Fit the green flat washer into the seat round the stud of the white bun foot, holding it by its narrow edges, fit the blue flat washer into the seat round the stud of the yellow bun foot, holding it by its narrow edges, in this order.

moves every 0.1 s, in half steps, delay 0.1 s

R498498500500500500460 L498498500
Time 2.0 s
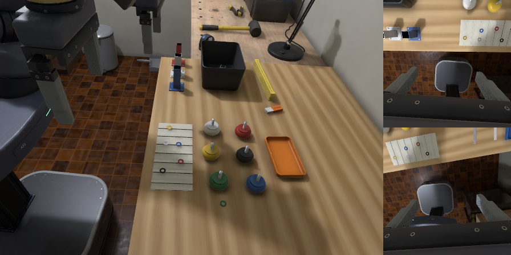C545 R462564330500600500493500400110e386509310 L479580408500600500493500400110e410512445

R504490500500500500460 L498494508
R516474501500498500460 L499484520
R538482502500496500500 L500484546
R564508501500494498460 L502494578
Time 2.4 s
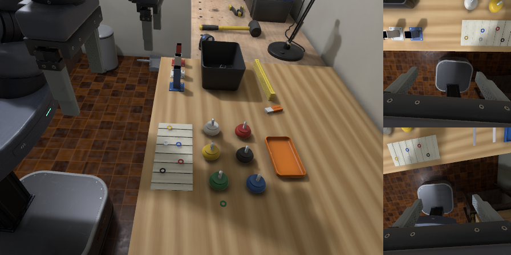C545 R468562330500600500495500400073e390510311 L479578415500600500493500400110e409511447

R578536498500494498460 L505506598
R582552498500494500460 L505512604
R578560500500494500472 L502512576
R574564500500492498500 L497504530
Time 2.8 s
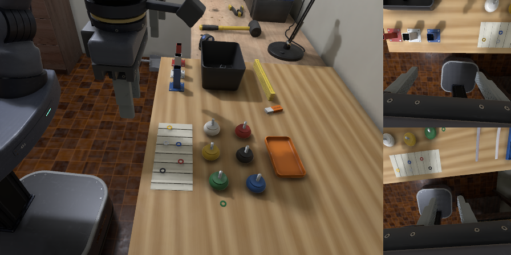C545 R486573329500600500499500400025e407517314 L481580433500600500493500400110e406511453

R572568496500492498500
R570572497500494498500 L498498498
R566574499500494498500
R564576499500492496500
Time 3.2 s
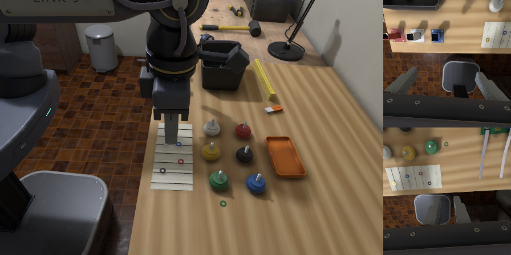C545 R501589329500600500505500400025e422528316 L481580433500600500493500400110e406511454

R562576499500492496500
R560578499500494498500
R556582499500494498500 L498498500
R552586499500494498500
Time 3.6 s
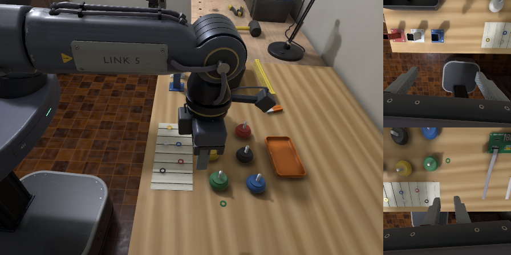C545 R513605328501600500509500400025e434542320 L481580433500600500493500400110e405511454

R548586500500494498500
R544590500500492498500
R534586500500492498500
R526584499500494498500
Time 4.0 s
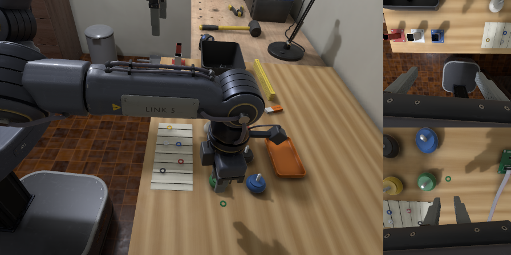C545 R523624328501600501515500401025e443561324 L481580433500600500493500400110e405511454

R516566499500496498500
R506548500
R500526500500498498500
R498510500
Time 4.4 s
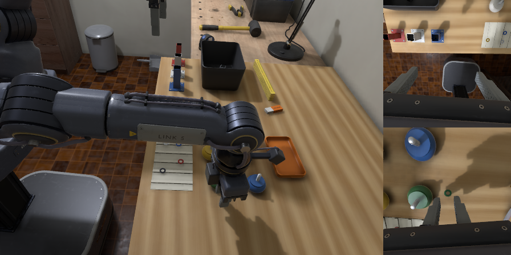C545 R525636328502600501517500401025e446570326 L481580433500600500493500400110e405511454

hold
hold
hold
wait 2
R494498500 L496498500
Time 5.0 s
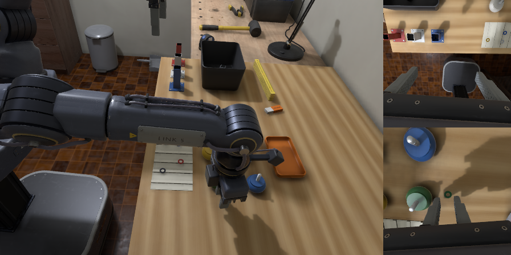C545 R525636328502600501517500402025e446570326 L481580433500600500493500400110e405511454

hold
hold
hold
R498508498
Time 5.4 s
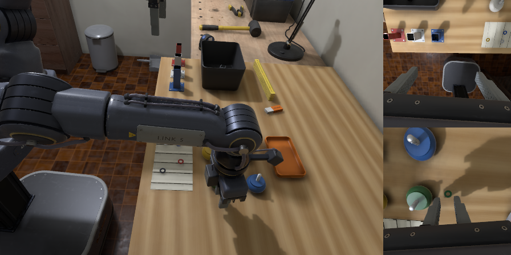C545 R525636328502600501517500402025e446569325 L481580433500600500493500400110e405511454

R502518498
R502520498
R498512500
R496506500
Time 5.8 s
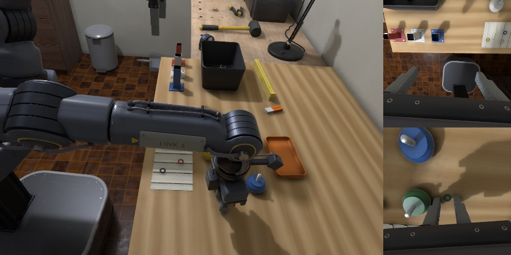C545 R526640328502600501517500402025e446572326 L481580433500600500493500400110e405511454

R496504500
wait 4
R496500498
hold
hold
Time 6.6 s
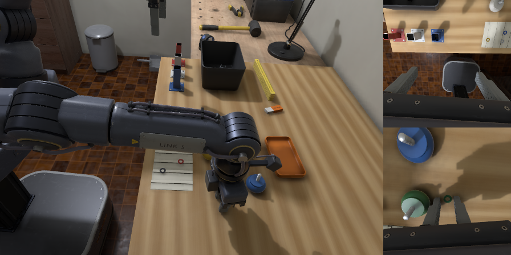C545 R526640328502600501517500402025e446572326 L481580433500600500493500400110e405511454

R496500498500500500497
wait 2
R496500500500500500496
hold
R496500500500500500497
hold
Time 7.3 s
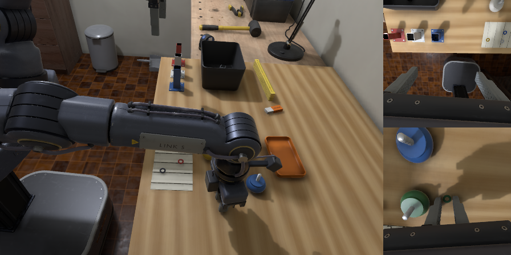C545 R526640328502600500517500402018e446573326 L481580433500600500493500400110e405511454

R496500502500500500497
hold
R498500500500500500497
L498498498
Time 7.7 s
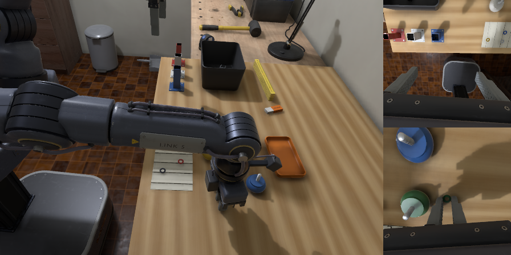C545 R526640328502600500517500402015e446573326 L481580433500600500493500400110e405511454

hold
R496500500500500500496
R496500500500500500509
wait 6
R498494500500500498507
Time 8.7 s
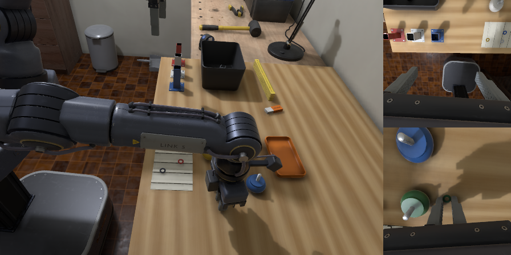C545 R526640328501600500517500402015e447574326 L481580433500600500493500400110e405511454

R498484500
R496470500
R496462500
R496452506502500496500
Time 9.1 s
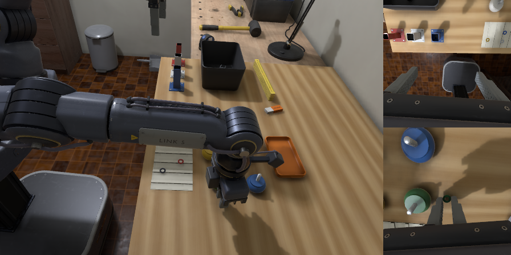C545 R526635328502600500517500402015e446570326 L481580433500600500493500400110e405511454

R493444514503498490500
R490438533503496486500 L496498500
R487438553505496484500
R484448573505494482500e468428494
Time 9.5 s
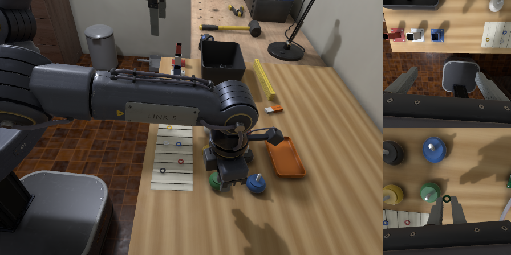C545 R525623335512599503520500402015e440553323 L480580433500600500493500400110e405511454

R482458587505494480500
R483472593507494480500
R483482593507494480500
R483492597507494480500
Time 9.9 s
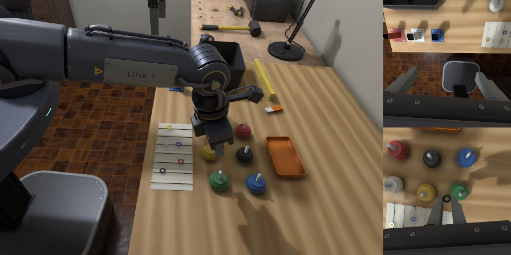C545 R522617355527596508524501403015e434540325 L480580433500600500493500400110e405511454

R485498597505496482500
R489506597505496480500
R491514595505494480500
R494522586505494482500
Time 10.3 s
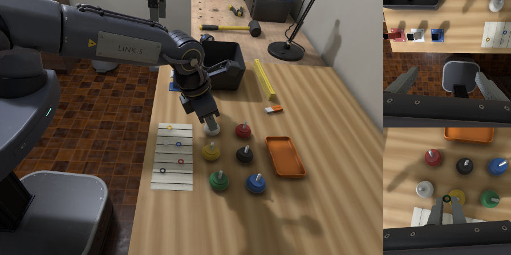C545 R520618376540591512528500404015e431536334 L480580433500600500493500400110e405511454

R500526572505496484500
R504526550505496488500
R507524526503498490500
R504514510
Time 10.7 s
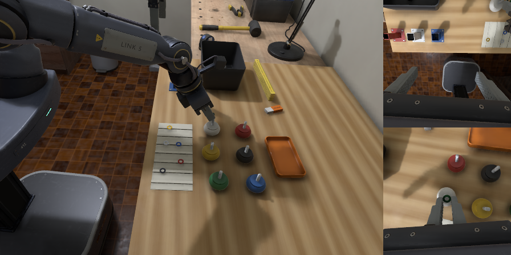C545 R521624387548586516530500405015e433538341 L481580433500600500493500400110e405511454

hold
hold
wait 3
R500498498
hold
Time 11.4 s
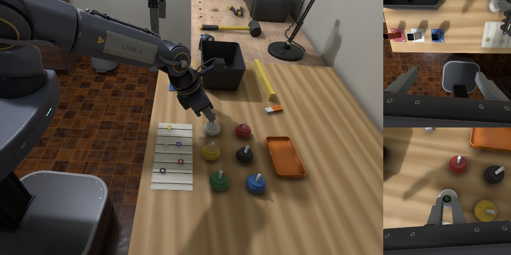C545 R521625388549586516530500405015e433538342 L480580433500600500493500400110e405511454

hold
R498498498
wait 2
R500502498498500504500
R500508500496500506500
R498512500496500508500
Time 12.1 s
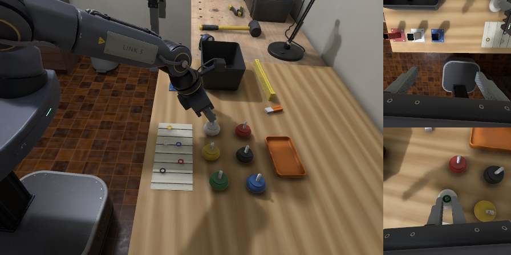C545 R522625387547587515530500405015e434540342 L480580433500600500493500400110e405511454

R496510500497500510500
R498506498497500510500
R500504498497500512500
R500502500497500512500
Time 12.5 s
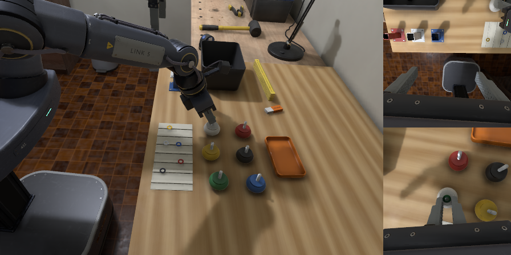C545 R522627387541591513530500405015e436544343 L481580433500600500493500400110e405511454

R500498500497500512500
R500498500495500514500
R500498500495500514500
R498498500497500512500
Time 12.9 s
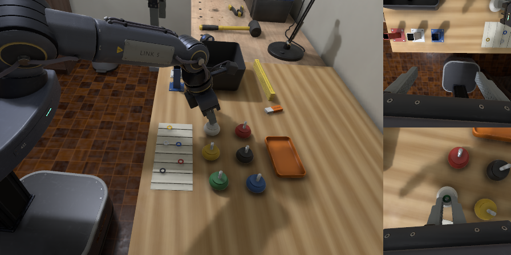C545 R522627388531595510530500405015e439549345 L480580433500600500493500400110e405511454

R498500500497500512500
R500500498497500512500
R498500498495500512500
R498500498495500512500
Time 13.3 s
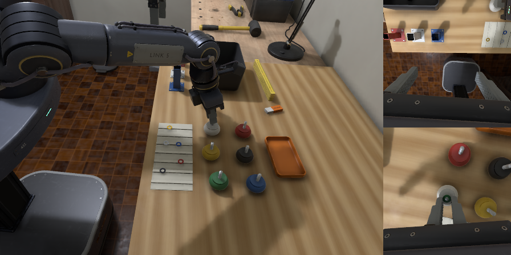C545 R522628388521597507530500405015e441556349 L481580433500600500493500400110e405511454

R498500500495500512500
R498500498495500514500
R496502498497500512500
R494506498
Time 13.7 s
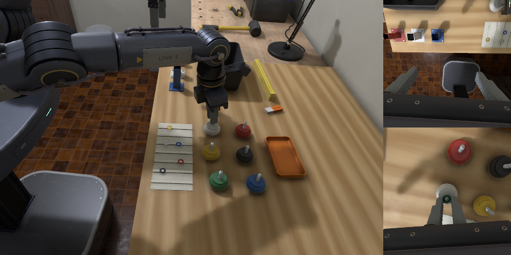C545 R522628388511599504530500405015e443567356 L481580433500600500493500400110e405511454

R496510498
R498510496
R496508498
R496508498
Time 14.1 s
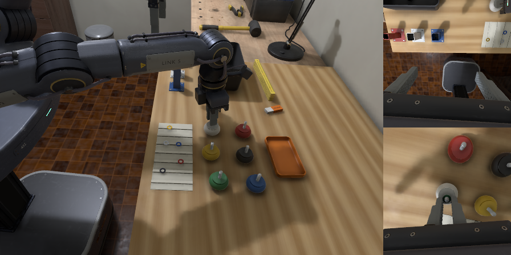C545 R522630388510599503530500405015e443568356 L481580433500600500493500400110e405511454

R496508498
R498510498
R498508498
R496506498
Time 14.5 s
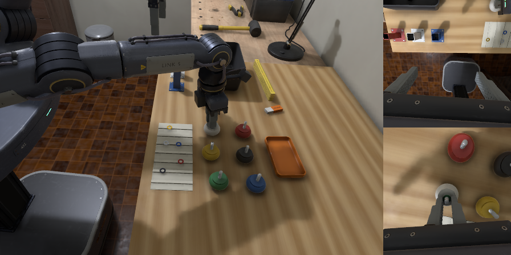C545 R522632388510599503530500405015e444569356 L480580433500600500493500400110e405511454

R496504498
hold
hold
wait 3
R496500498
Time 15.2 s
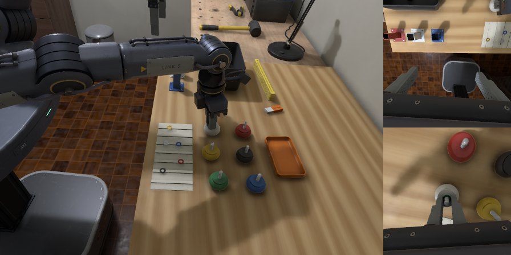C545 R522633388510599503530500405015e444568356 L481580433500600500493500400110e405511454

hold
hold
hold
R496500498500500500510
hold
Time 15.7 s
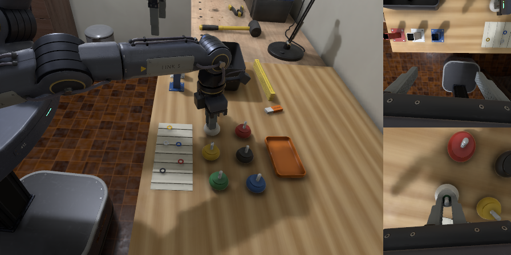C545 R522633388510599503530500405015e444568355 L480580433500600500493500400110e405511454

hold
hold
hold
hold
R498488500
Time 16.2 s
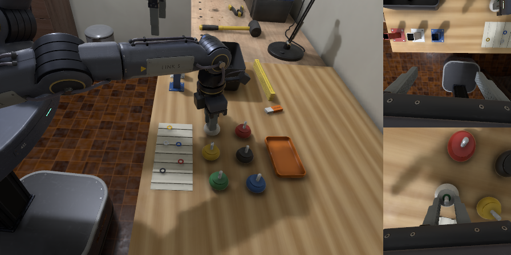C545 R522633388510599503530500405025e444568355 L481580433500600500493500400110e405511454

R498474500
R496458498
R494452496
R479466485500506502500
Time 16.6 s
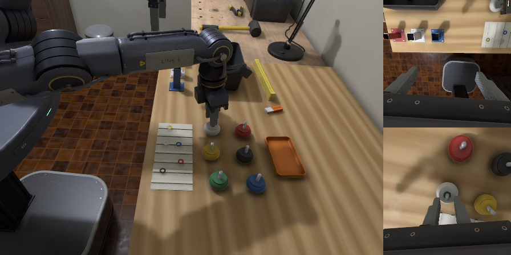C545 R522626388510599503530500405025e443566356 L481580433500600500493500400110e405511454

R461488474500512504500
R446502461498518506500 L498498498
R432514453498524508500
R426524452498526508500e479442441
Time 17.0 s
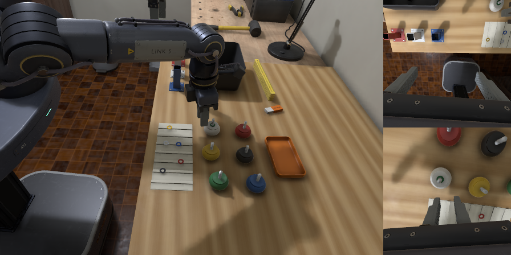C545 R511626380506600501517500401025e439549345 L481580433500600500493500400110e405511454

R430532453498524508500e484460451
R444538463500520508500e491478470
R467536478500516506500e499496488
R481528489498510506500
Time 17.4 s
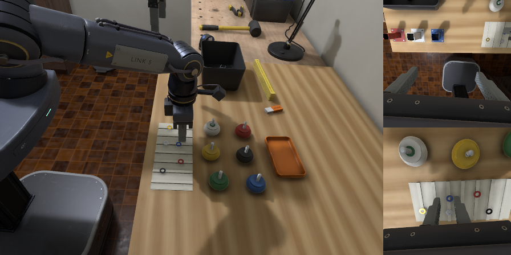C545 R499635373501600500501500400025e436543337 L481580433500600500493500400110e405511454

hold
hold
hold
hold
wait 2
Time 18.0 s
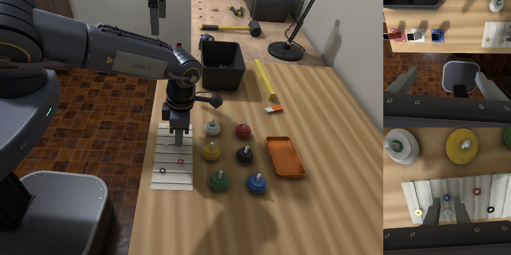C545 R499635373500600500500500400025e436544338 L481580433500600500493500400110e405511454

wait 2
R500508500
R498518500
R498518498
R498512498
hold
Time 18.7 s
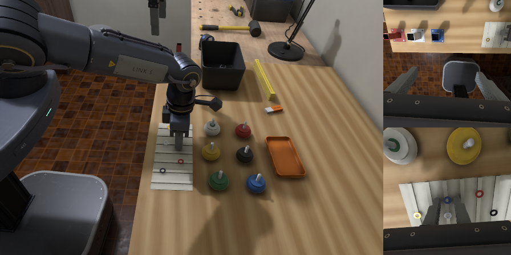C545 R499639373500600500500500400025e437545338 L481580433500600500493500400110e405511454

R498502500
R498500500502500498497
R498500500502500498496
R498498498500500500500
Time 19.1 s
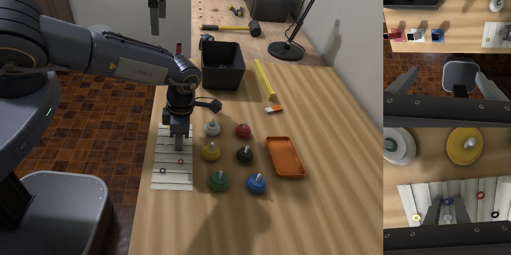C545 R499639373500600500500500400025e437545338 L481580433500600500493500400110e405511454

R498498498500500500497
R498498500500500500500
R498498500500500500497
hold
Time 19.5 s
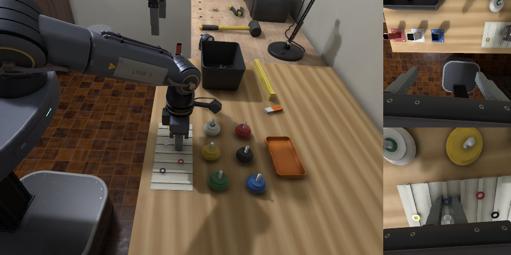C545 R499639373500600500500500400016e437545338 L481580433500600500493500400110e405511454

R498498498500500500497
hold
hold
R498498500500500500496
R498498500500500500509
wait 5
R498492498500500500507
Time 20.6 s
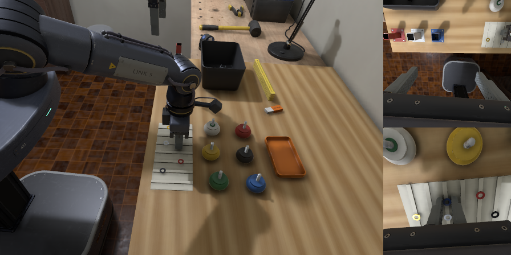C545 R499639373500600500500500400016e437545338 L481580433500600500493500400110e405511454

R500484498500500498500
R506472496500500490500
R516464493501500480500
R529456487501500474500
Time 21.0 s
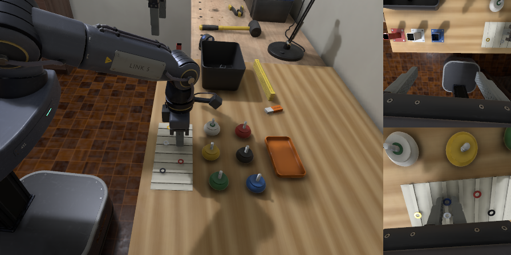C545 R502633372510599500500500400015e435541337 L481580433500600500493500400110e405511454

R541452482500500468500
R549456480500500464500
R555460479500500462500
R557470479500500466500
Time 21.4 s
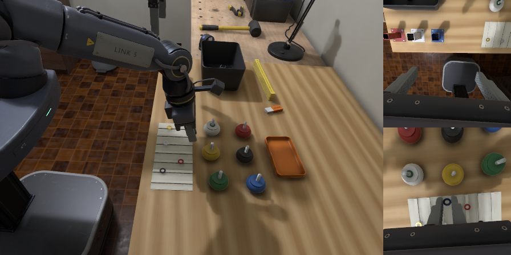C545 R511625368532595500500500400015e430534335 L481580433500600500493500400110e405511454

R553482481500500468500
R539496486501500476500
R522506493501500484500
R510508498
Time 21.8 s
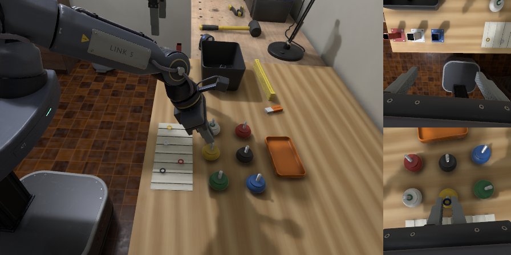C545 R520624365549587500500500400015e429533336 L481580433500600500493500400110e405511454

R502502500500500496500
hold
hold
hold
R498504498500500504500
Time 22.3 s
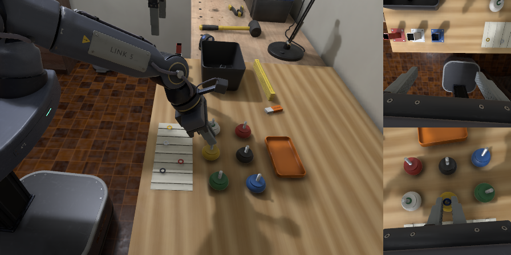C545 R521624365550586500500500400015e429533337 L481580433500600500493500400110e405511454

R498510498500500508500
R496512500500500510500
R496510502500500510500
R498506498500500510500
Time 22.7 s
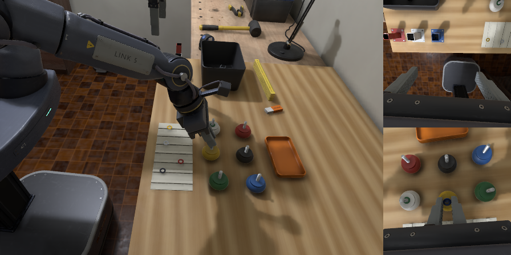C545 R521627365545589500500500400015e432536336 L481580433500600500493500400110e405511454

R500504498501500512500
R500502500499500514500
R500500500499500514500
R500498500501500514500
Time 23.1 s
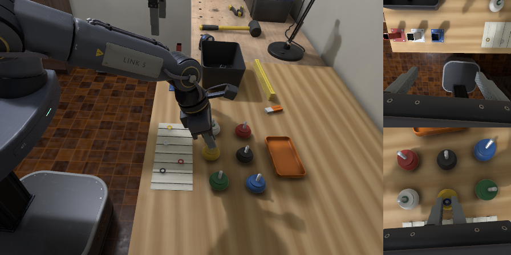C545 R521628365536593500500500400015e435541336 L481580433500600500493500400110e405511454

R500498500501500514500
R500498498499500514500
R500500498499500512500
R498500500501500514500
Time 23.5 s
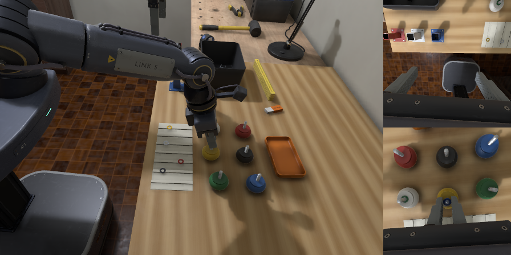C545 R522627365526597500500500400015e438546336 L481580433500600500493500400110e405511454

R498500500501500514500
R498500498501500514500
R498500498499500514500
R498502500499500514500
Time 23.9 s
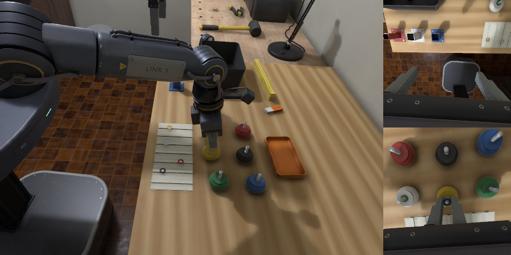C545 R522628365516599500500500400015e441552338 L481580433500600500493500400110e405511454

R498504502501500514500
R496506500501500516500
R496506498499500514500
R498496500500500492500
